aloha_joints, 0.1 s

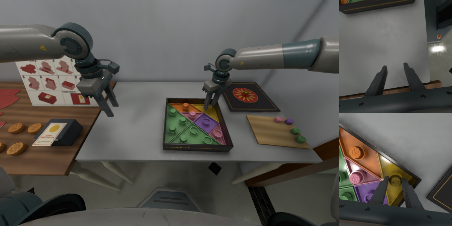R joints 108 35 -115 104 -79 73 35, 601 -189 830, 0 0 -100, 47 -88 0, 40. L joints 117 57 -104 130 -73 88 -18, 451 275 931, 0 0 -100, -100 -3 0, 49. Torso joints 567. Base. Camera 133 6 1289, 66 5 -75, 7 -100 0
[2.047, 0.996, -1.813, 2.262, -1.274, 1.535, -0.308, 0.38, 1.885, 0.619, -2.005, 1.807, -1.376, 1.276, 0.611, 0.31, 0.567, 0.000, 0.000, 0.000]

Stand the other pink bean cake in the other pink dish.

[2.047, 0.996, -1.813, 2.262, -1.274, 1.535, -0.308, 0.38, 1.894, 0.622, -2.001, 1.807, -1.367, 1.284, 0.608, 0.31, 0.567, 0.000, 0.000, 0.000]
